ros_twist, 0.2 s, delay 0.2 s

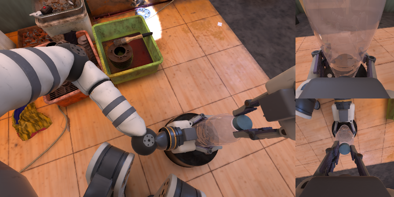R 368 -131 454, 1 0 -100, 86 51 1, 31. L 373 -138 280, 52 -78 -34, -83 -55 0, 78. Camera 233 24 731, 33 15 -93, 42 -91 0

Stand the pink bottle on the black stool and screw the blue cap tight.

right_twist: {linear: {x: 0.000, y: 0.000, z: 0.000}, angular: {x: 0.00, y: -0.01, z: -0.01}}
right_gripper: {position: 0.060}
left_twist: {linear: {x: 0.001, y: 0.001, z: 0.002}, angular: {x: 0.01, y: -0.01, z: 0.00}}
left_gripper: {position: 0.118}
